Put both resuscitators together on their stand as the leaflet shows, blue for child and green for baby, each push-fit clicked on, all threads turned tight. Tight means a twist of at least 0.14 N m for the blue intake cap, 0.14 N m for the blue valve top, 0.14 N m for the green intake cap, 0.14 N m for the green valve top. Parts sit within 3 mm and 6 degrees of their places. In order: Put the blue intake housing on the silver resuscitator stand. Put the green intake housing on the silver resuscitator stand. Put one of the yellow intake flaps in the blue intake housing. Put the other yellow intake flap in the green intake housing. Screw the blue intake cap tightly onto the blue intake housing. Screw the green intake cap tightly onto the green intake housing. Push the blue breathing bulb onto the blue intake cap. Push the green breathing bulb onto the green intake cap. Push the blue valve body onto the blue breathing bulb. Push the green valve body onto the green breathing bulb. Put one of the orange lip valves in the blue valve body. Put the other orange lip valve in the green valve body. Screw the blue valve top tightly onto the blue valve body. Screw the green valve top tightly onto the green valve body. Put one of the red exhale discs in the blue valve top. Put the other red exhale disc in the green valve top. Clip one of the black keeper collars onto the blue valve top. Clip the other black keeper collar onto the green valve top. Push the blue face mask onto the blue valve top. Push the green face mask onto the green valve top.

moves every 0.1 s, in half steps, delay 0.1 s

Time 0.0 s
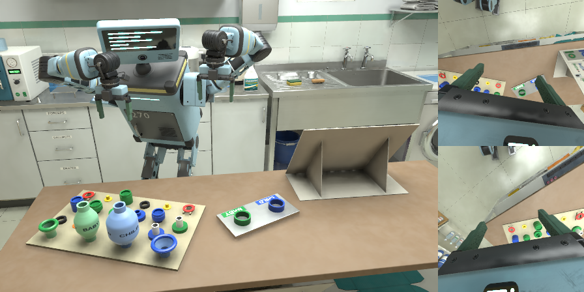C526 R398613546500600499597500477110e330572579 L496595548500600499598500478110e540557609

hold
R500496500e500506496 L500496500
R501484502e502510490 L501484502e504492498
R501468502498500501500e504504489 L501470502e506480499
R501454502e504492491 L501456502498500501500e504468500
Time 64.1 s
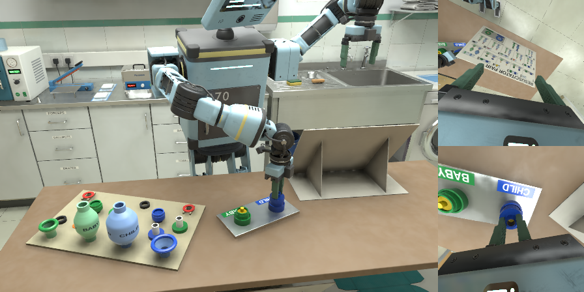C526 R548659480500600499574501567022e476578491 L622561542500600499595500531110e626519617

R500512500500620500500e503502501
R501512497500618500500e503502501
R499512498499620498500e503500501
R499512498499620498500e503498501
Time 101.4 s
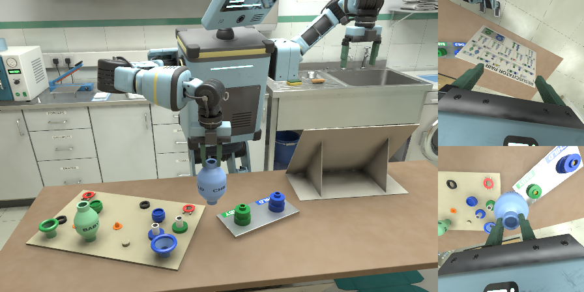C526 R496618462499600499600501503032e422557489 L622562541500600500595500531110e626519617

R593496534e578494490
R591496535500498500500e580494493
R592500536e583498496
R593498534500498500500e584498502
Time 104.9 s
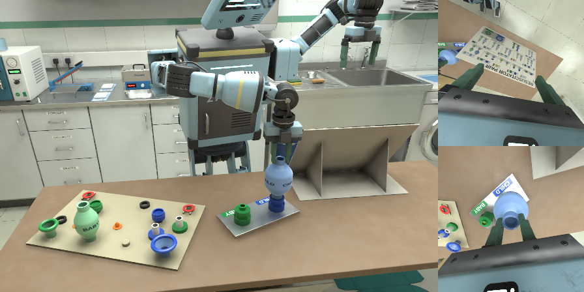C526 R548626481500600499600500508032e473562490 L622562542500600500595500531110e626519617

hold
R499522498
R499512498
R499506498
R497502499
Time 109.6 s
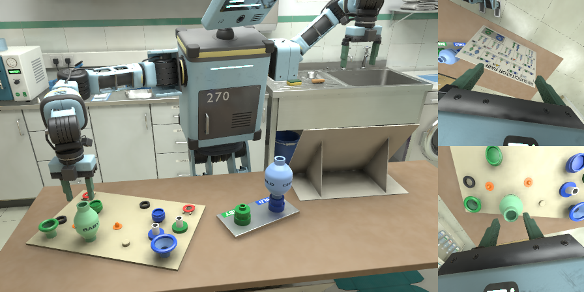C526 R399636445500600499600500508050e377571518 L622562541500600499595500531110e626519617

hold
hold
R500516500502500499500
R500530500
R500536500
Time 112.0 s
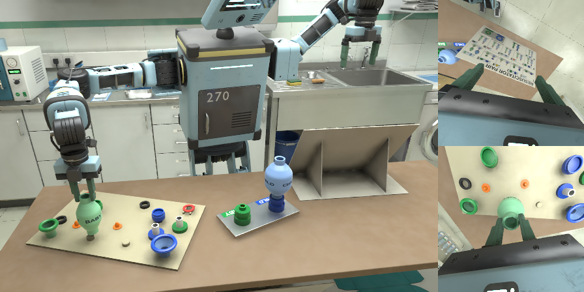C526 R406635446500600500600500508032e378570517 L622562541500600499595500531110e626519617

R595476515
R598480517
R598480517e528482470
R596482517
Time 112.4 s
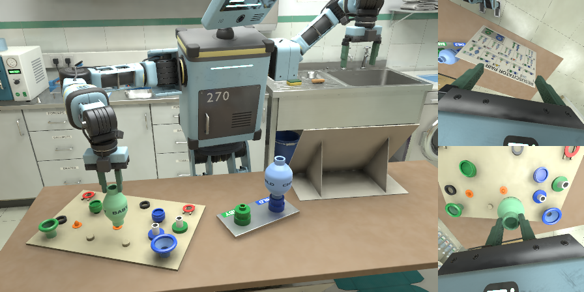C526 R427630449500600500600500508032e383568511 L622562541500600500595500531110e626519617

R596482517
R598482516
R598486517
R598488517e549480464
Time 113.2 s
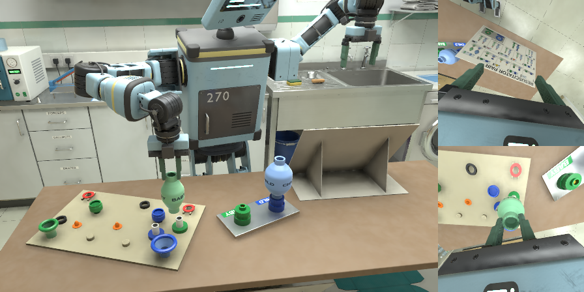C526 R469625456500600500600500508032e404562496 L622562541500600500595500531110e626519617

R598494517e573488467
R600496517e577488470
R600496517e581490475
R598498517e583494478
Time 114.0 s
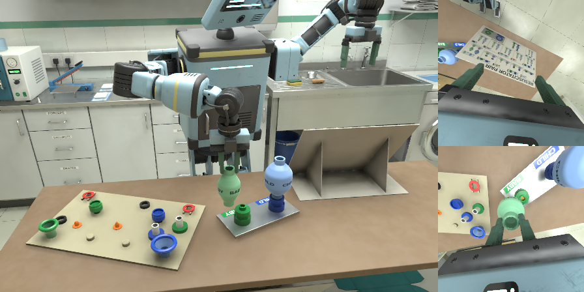C526 R511623462500600500600500508032e439559486 L622562541500600499595500531110e626519617

R546512511
R523508502
R507506501
R500506500
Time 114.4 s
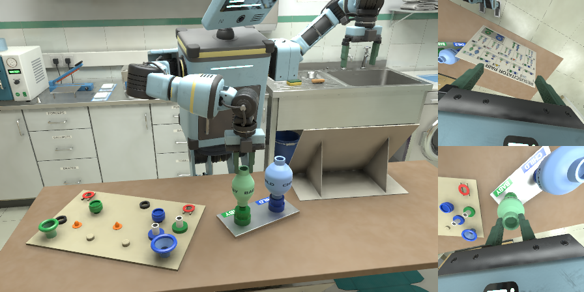C526 R518625463500600500600500508032e444561485 L622562541500600499595500531110e626519617

hold
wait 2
R500500500
R498504501
R498508501
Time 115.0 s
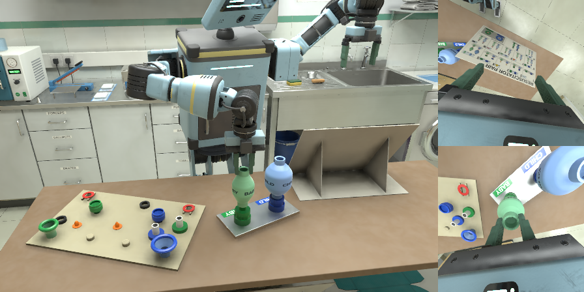C526 R518626463500600500600500508032e445561485 L622562541500600499595500531110e626519617

R500510500
R500508500
R500508500
R500510500
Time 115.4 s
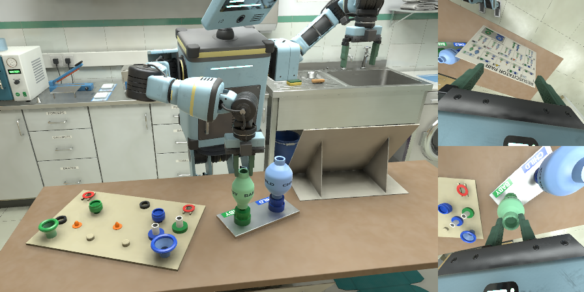C526 R517628463500600500600500508032e444562485 L622562541500600500595500531110e626519617

R500510500
R500508500
R500504500
R500502500
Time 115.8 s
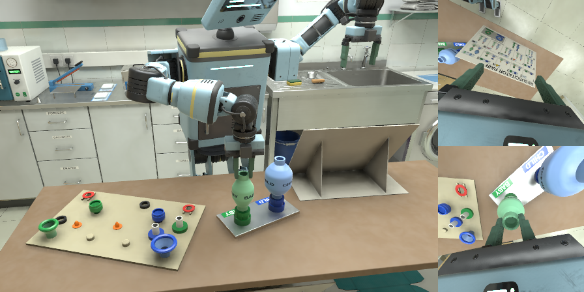C526 R518630463500600500600500508032e445563485 L622562541500600499595500531110e626519617

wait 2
R500510500
R500518500
R500526500
R500532500
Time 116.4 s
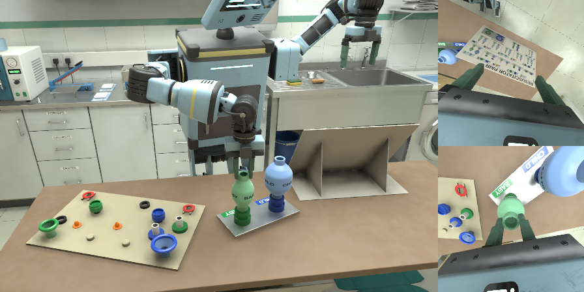C526 R518630463500600500600500508032e445564485 L622562542500600499595500531110e626519617

R499534498
hold
R497532499
R498530501
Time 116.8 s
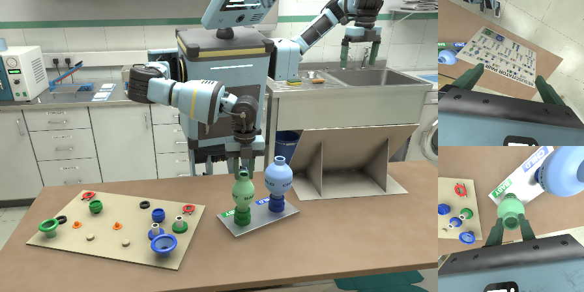C526 R518630463500600500600500507032e445564485 L622562542500600500595500531110e626519617

R498522501
R497512499
R497506499
R498500501
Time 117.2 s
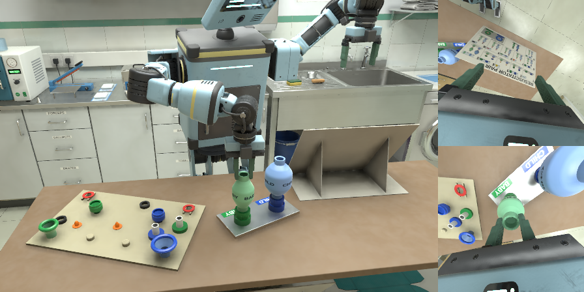C526 R518630463501600500600499508032e445564485 L622562541500600500595500531110e626519617

hold
hold
hold
R500500500
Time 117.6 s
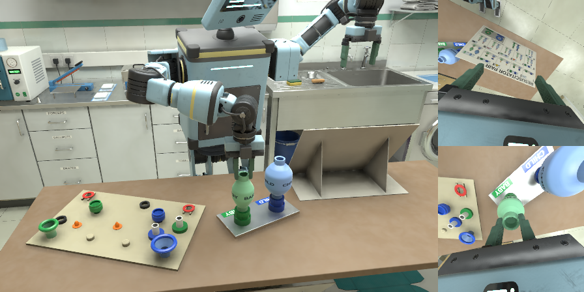C526 R517630463501600500600499508032e444564485 L622562541500600499595500531110e626519617

R500500500501500502515
hold
hold
hold
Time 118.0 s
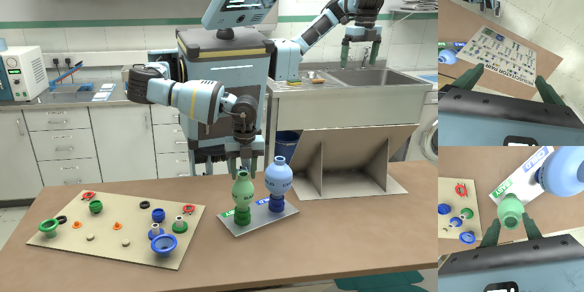C526 R518630463500600500600500508047e445564485 L622562541500600499595500531110e626519617

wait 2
R500482500e499484503
R496462500e493474504
R475452499e471472505
R449464501e446480505
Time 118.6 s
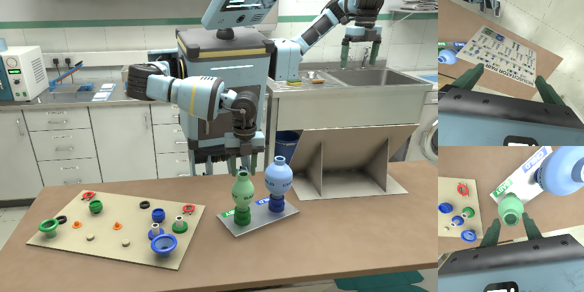C526 R517625463500600500600500508047e442560486 L622562541500600499595500531110e626519617

R420482500e421488508
R395508501500500500512e401502512
R388524500e395512519
R387540503e400522524
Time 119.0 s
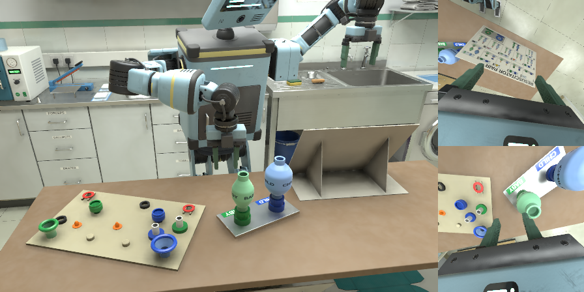C526 R501622464500600499600500508048e428558487 L622562541500600499595500531110e626519617

R391550501e404526528
R394558502e412530531
R396562503e419530534
R398564502e426530540
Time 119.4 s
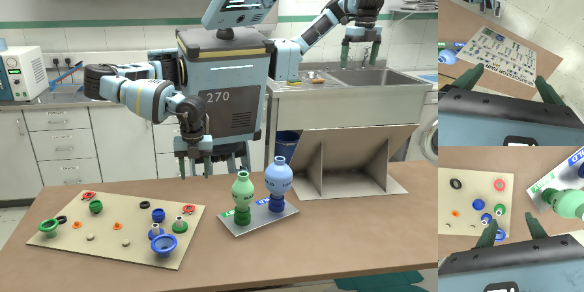C526 R475633465501600500600499508059e403565496 L622562541500600500595500531110e626519617

R405570503
R411572502
R429570502
R446562500
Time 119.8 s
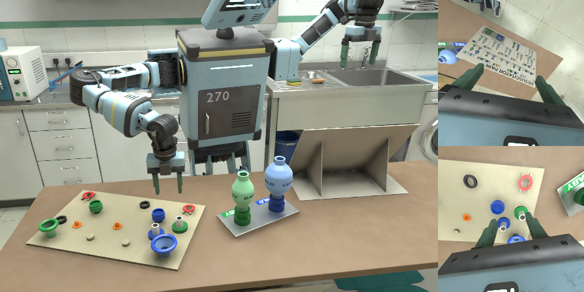C526 R455649465500600500600500508059e391572504 L622562541500600499595500531110e626519617

R469550500
R485538501
R494524501
R497512499
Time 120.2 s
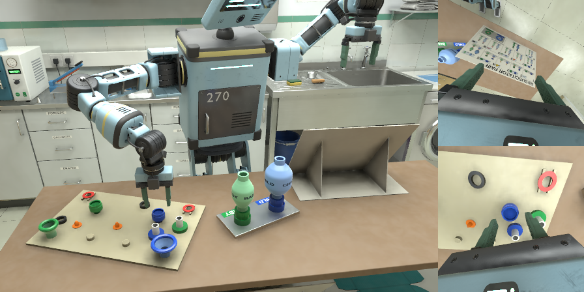C526 R449658466500600500600500508059e389575505 L622562541500600499595500531110e626519617

R500504500
R500502500
hold
hold
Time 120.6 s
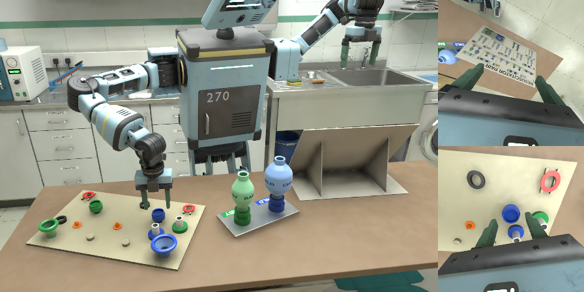C526 R449659466500600500600500508059e389576505 L622562541500600499595500531110e626519617

hold
R502520499
R502538499e512508489
R501544502
R502536499
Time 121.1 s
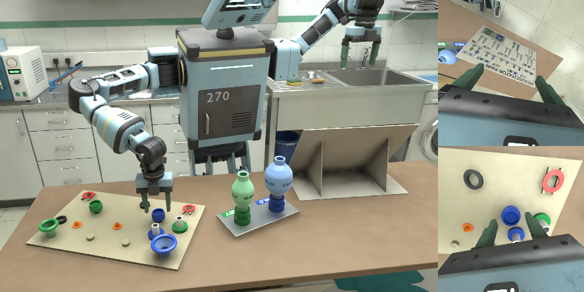C526 R449665465500600500600500508059e391577504 L622562541500600500595500531110e626519617

R500522500
R500510500
hold
hold
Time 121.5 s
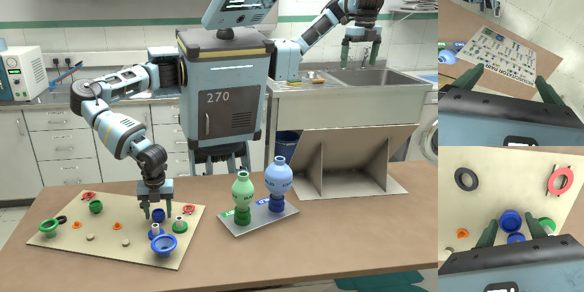C526 R449669465500600500600500508059e392578503 L622562541500600499595500531110e626519617

hold
R500500500500500500460
R500500500500500500460
R500500500500500500460
R500500500500500500460
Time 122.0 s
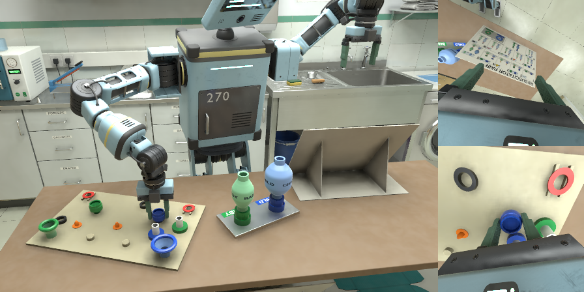C526 R449669465500600500600500508042e392579503 L622562541500600499595500531110e626519617

R500500500500500500490
R500500500500500500490
R500500500500500500490
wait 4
R505480502
R517462503
R546454506
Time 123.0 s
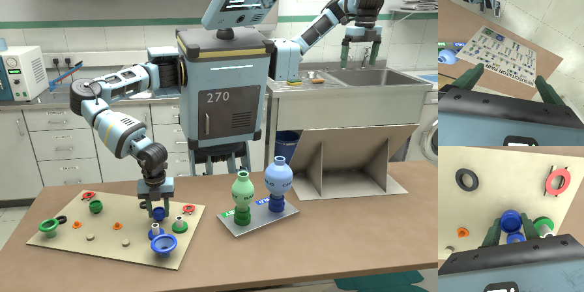C526 R450665466500600500600500508042e392577503 L622562541500600499595500531110e626519617

R573452512e537480472
R589442516e550474466
R592432514e554472466
R590430515e555472468
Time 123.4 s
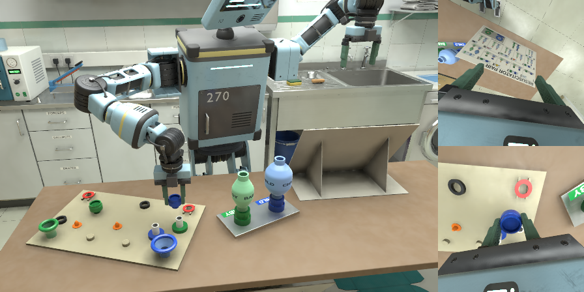C526 R468653468500600500600500508042e401572497 L622562541500600499595500531110e626519617

R589426516e561468469
R588424514
R591424512
R592430514
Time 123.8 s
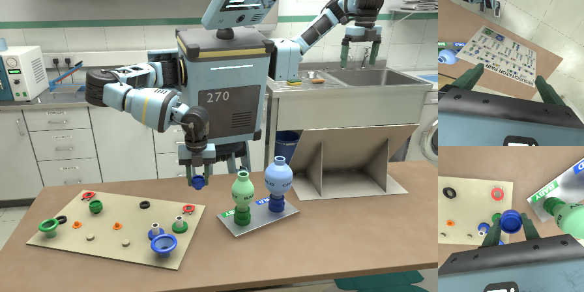C526 R487637471500600500600500508042e415565490 L622562541500600499595500531110e626519617

R595434515
R598438516e588464484
R601444518e593464489
R606450518
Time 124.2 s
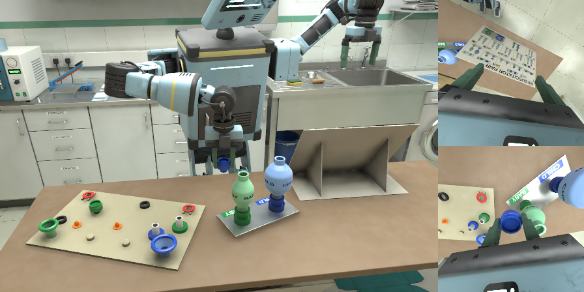C526 R508623474500600500600500508042e433558487 L622562541500600499595500531110e626519617

R607462517
R612470517
R612480517e609490512
R600490517
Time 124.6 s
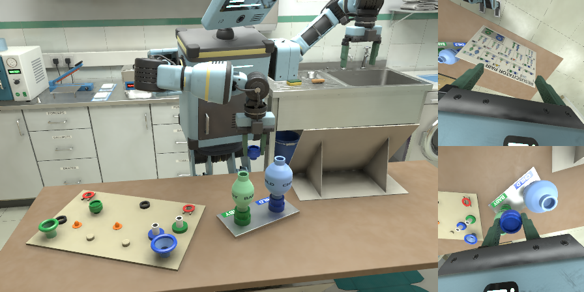C526 R532616478500600500600500508042e456556487 L622562541500600500595500531110e626519617

R588496514
R564504512
R544510507
R521510503
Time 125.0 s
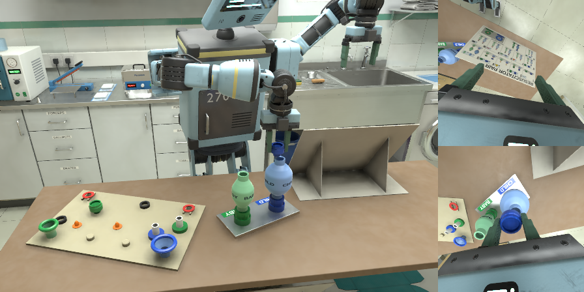C526 R547617480500600500600500508042e471557491 L622562541500600500595500531110e626519617

R506508499
hold
hold
R500500500
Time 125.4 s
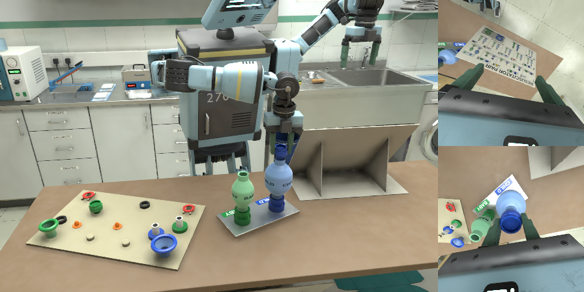C526 R548618480500600500600500508042e472558491 L622562541500600499595500531110e626519617

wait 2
R500504500
R499508503
R499510503
R500510500
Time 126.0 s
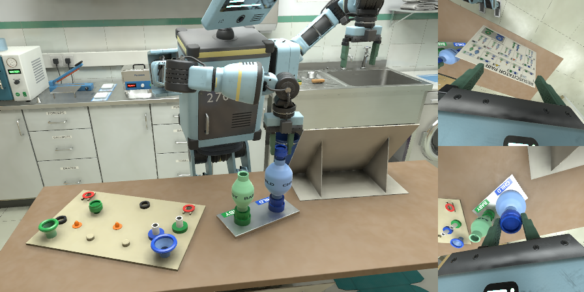C526 R548619481500600500600500508042e472559490 L622562541500600499595500531110e626519617

R500510500
R500512500
R500512500
R500510500
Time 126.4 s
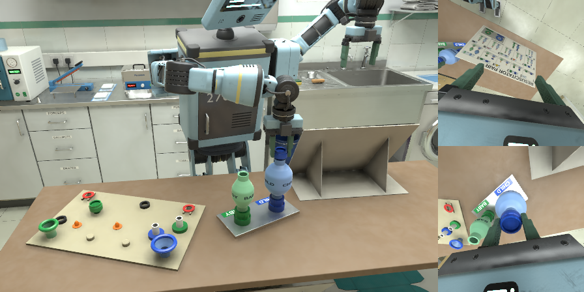C526 R548621480500600500600500508042e472560490 L622562541500600499595500531110e626519617

R500508500
R500506500
hold
hold
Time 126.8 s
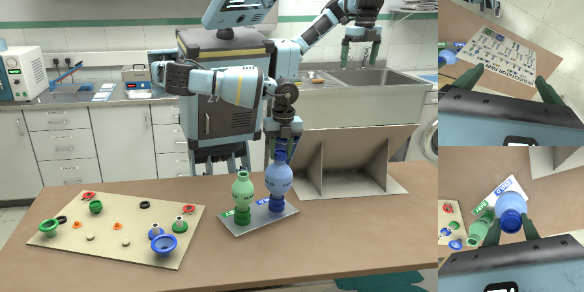C526 R548622480500600499600500508042e472561490 L622562541500600499595500531110e626519617

R500512500
R500520500
R498528501
R498534501e504510498
R500534500
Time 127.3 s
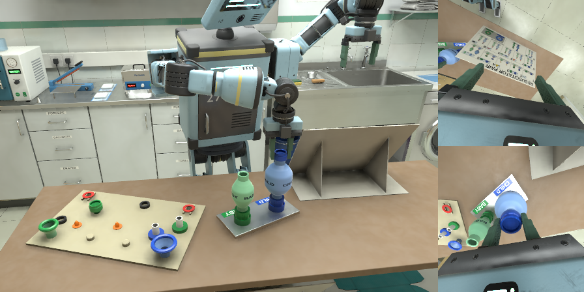C526 R548622481501600499600499508042e472560490 L622562542500600499595500531110e626519617

hold
hold
R497532499
R497522499
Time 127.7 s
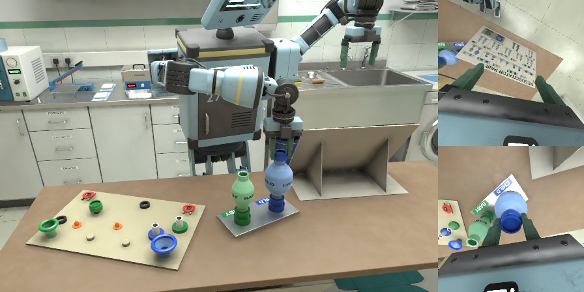C526 R548622481500600499600500508042e472560490 L622562542500600500595500531110e626519617

R499514498
R500506500
R500502500
R498500501
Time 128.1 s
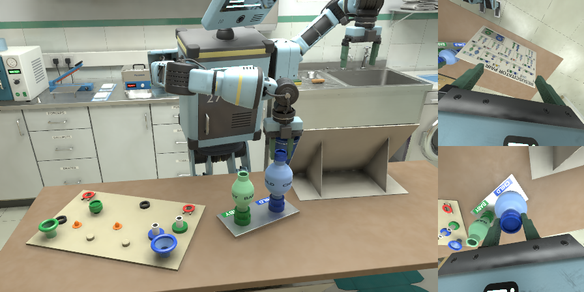C526 R548622480500600499600500508042e472560490 L622562541500600500595500531110e626519617

hold
hold
hold
R500502500501500502516
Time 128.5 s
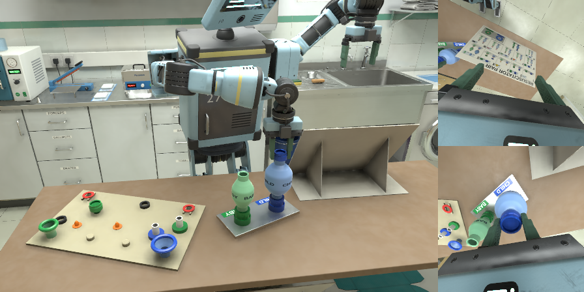C526 R548622480501600499600500508042e472560490 L622562541500600499595500531110e626519617

hold
hold
hold
hold
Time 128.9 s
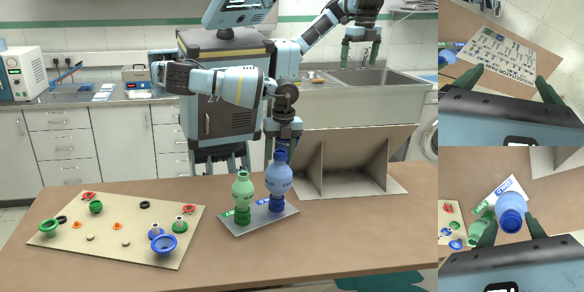C526 R548622480500600500600500508058e472560490 L622562541500600499595500531110e626519617

hold
R500478500
R497456499
R481448498
R459456498
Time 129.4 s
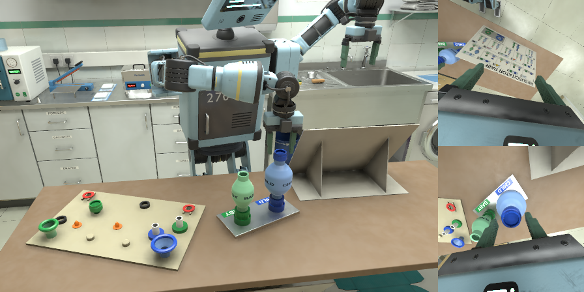C526 R546615480500600500600500508058e470557490 L622562541500600499595500531110e626519617

R427470497500500500500e426472486
R400488497e400480483
R384506496e385494484
R379518496500500500503e381504491
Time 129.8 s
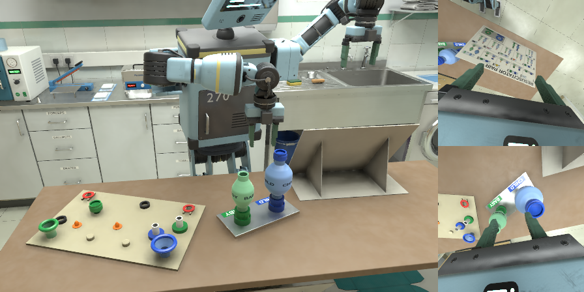C526 R527611480500600499600500508058e450552487 L622562541500600499595500531110e626519617

R377526495e380512498
R377526495e380514507
R377530497e382522515
R378534499e387522524
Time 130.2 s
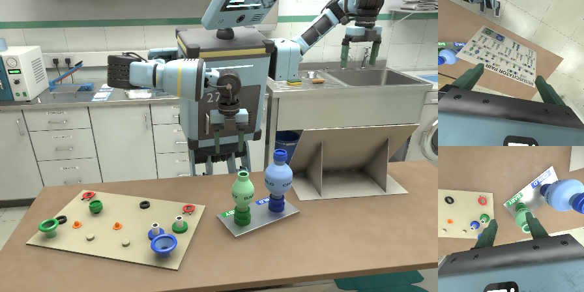C526 R500617480501600499600499508061e424556489 L622562541500600499595500531110e626519617

R379534496e389522534
R381534495e391528542
R382534497e396528551
R380536498e400530559
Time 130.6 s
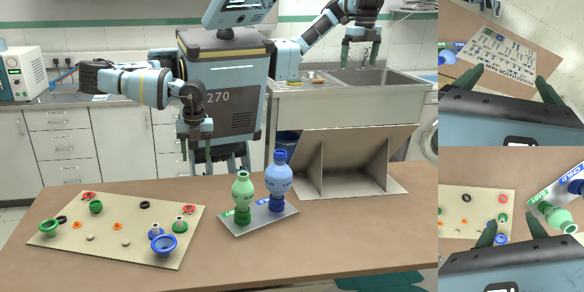C526 R474625479501600499600499508061e400561498 L622562541500600499595500531110e626519617

R379534496e405530568
R379536496
R382536497
R380538498
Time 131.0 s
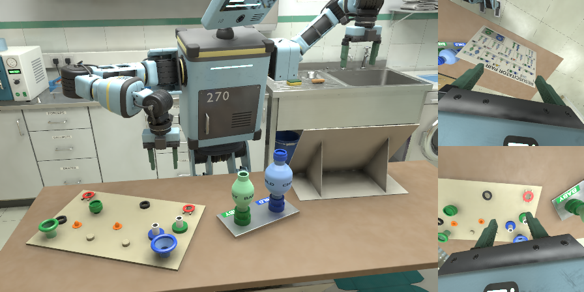C526 R448632479501600499600499508061e380568514 L622562541500600499595500531110e626519617

R379538496
R381538495
R382538497
R382542497
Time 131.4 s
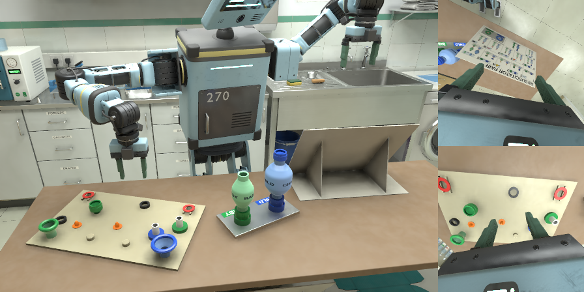C526 R423641479501600500600499508061e369574533 L622562541500600499595500531110e626519617

R385546495
R393548496e482514549
R409550497e489512537
R429550498e495508521
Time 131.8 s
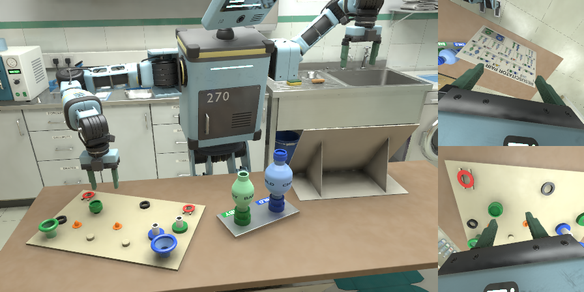C526 R400651478501600500600500508061e364577544 L622562541500600500595500532110e627520617

R454542498e499502507
R473536500e502500499
R488522499e503500496
R497512499e503500496
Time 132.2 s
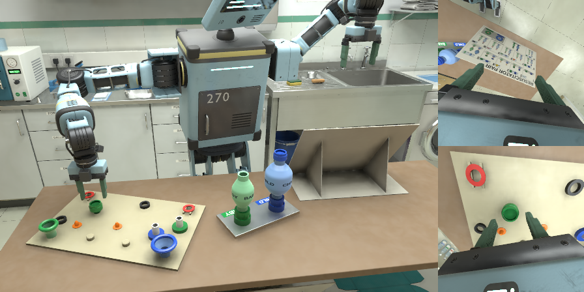C526 R393658478500600500600500508061e364577545 L622562541500600499595500531110e626520617

Re503500496
hold
R500500500
hold
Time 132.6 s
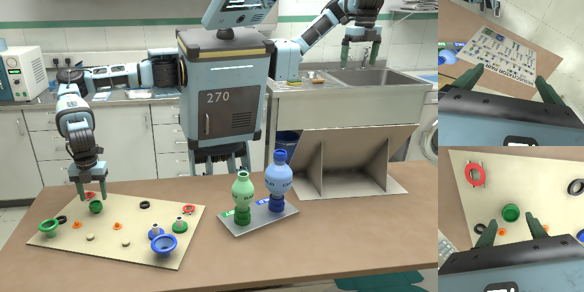C526 R393659478500600499600500508061e364577544 L622562541500600500595500531110e626519617

hold
hold
R501520502
R501540502
R498546501502500499500
